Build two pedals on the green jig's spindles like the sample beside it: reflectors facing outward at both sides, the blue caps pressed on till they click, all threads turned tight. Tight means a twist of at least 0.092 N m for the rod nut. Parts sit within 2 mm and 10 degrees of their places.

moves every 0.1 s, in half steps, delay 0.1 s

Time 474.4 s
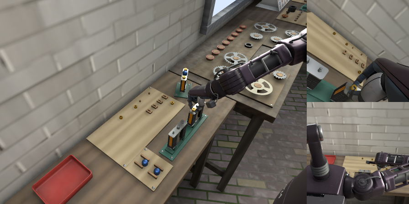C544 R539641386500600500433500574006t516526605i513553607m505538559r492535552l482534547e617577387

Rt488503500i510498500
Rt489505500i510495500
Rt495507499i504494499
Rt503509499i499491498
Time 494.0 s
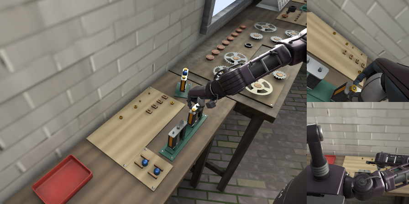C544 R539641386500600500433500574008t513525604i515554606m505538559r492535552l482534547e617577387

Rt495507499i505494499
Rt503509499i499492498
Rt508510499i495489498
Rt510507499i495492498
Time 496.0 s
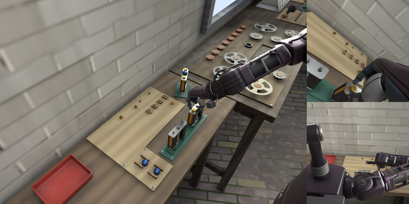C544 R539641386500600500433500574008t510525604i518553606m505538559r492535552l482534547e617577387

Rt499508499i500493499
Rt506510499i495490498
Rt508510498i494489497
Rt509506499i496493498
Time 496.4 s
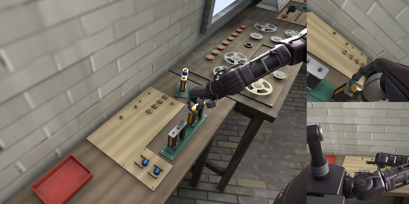C544 R539641386500600500433500574000t505532604i522546606m505538559r492535552l482534547e617577387

hold
R500500498i497493497
Rt509507498i497492497
Rt509508497i496492496
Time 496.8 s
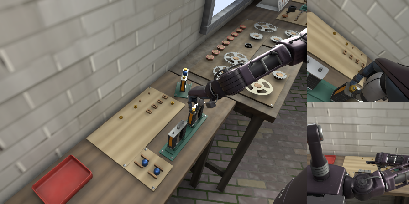C544 R539641386500600500432500574000t507531605i520547607m505538559r492535552l482534547e617577387

Rt509509497i496491497
Ri496491497
Rt508510497
Rt506511496
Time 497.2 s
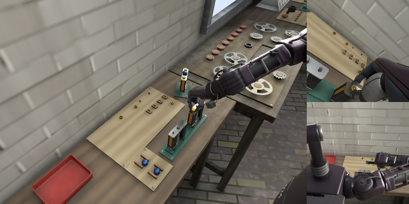C544 R539641386500600500432500574002t511529605i516550607m505538559r492535552l482534547e617577387

Rt503499500i499501500
Rt503496500i499504500
Rt502496500
Rt497497499i503503499
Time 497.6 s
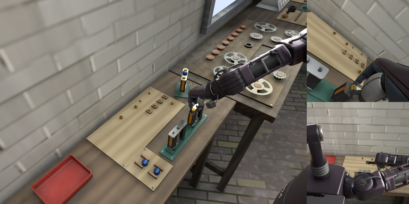C544 R539641386500600500432500574006t515527605i513552607m505538559r492535552l482534547e617577387

Rt491500500i507500500
Rt488503500i511497500
Rt490505500i509495500
Rt497507499i504493499
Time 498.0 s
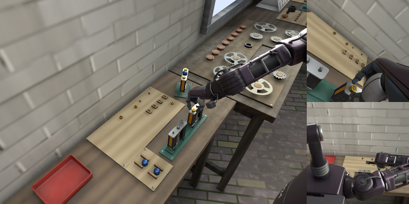C544 R539641386500600500433500574007t508526605i520553607m505538559r492535552l482534547e617577387

Rt504509499i497491498
Rt508511498i494489497
Rt509507499i495493498
hold
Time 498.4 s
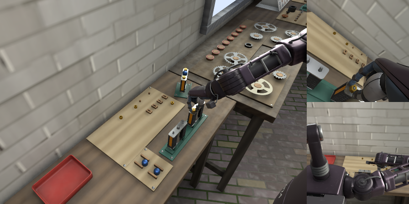C544 R539641386500600500433500574000t505533604i522546606m505538559r492535552l482534547e617577387

hold
Rt508507498i496493497
Rt509508497i496492497
Ri496491497
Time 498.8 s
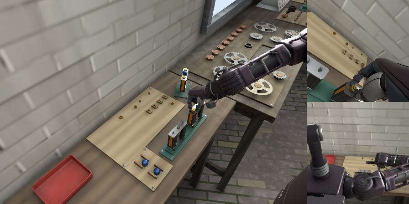C544 R538641386500600500432500574000t507531605i520547606m505538559r492535552l482534547e617577387

Rt509509497i497490497
R500500498t508510496i497490496
hold
Rt503500500i498500500
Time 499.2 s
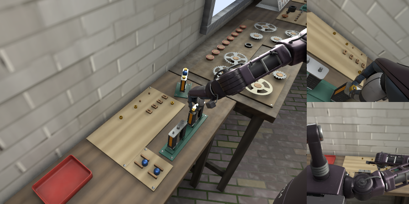C544 R538641386500600500432500574002t512529605i515550607m505538559r492535552l482534547e617577387

Rt502497500i500503500
Rt501496500i499504500
Rt498497499i501503499
Rt494499500i506501500
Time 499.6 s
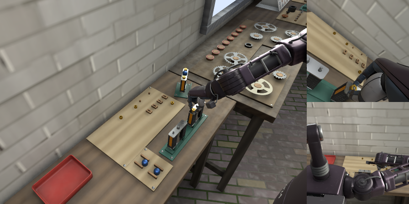C544 R539641386500600500433500574006t515527605i513552607m505538559r492535552l482534547e617577387

Rt489502500i510498500
Rt489505500i511496500
Rt494506500i506494500
Rt501508499i499492499
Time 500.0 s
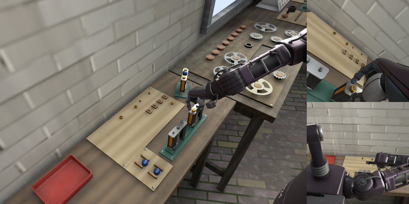C544 R538641386500600500433500574004t504528605i524551606m505538559r492535552l482534547e617577387

Rt507510499i495489498
Rt508510498i494489497
Rt509506499i496493497
hold
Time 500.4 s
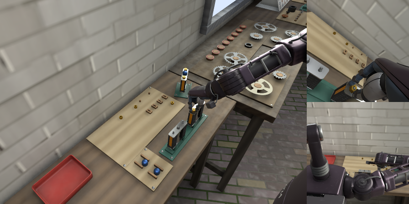C544 R539641386500600500433500574000t505533605i522546607m505538559r492535552l482534547e617577387

Rt509506498i497493497
Ri496493497
Rt509508497
Rt509509497i496491497
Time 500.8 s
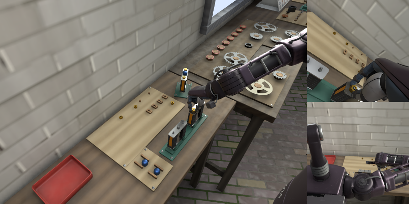C544 R538641386500600500432500574000t507531605i520548607m505538559r492535552l482534547e617577387

Ri497490497
Rt508510496
Ri499489496
Rt504498500i498501500
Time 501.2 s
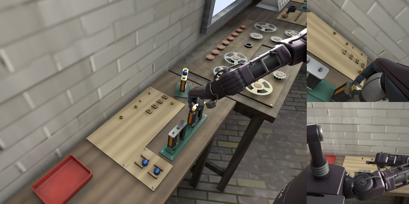C544 R538641386500600500432500574002t513529605i515550607m505538559r492535552l482534547e617577387

Rt503496500i498504500
Rt501496500i499504500
Rt496497500i504503500
R500500498t490501500i508500500
